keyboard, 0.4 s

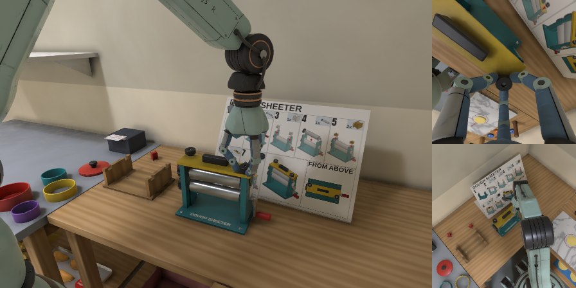R 65 280 521, 0 100 -2, 98 -1 -22, 24, tips 0 -20 145, 17 10 145, -17 10 146. Base. Camera 448, -1 39 92, 100 2 0

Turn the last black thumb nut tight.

> s1 e45 l1 x15
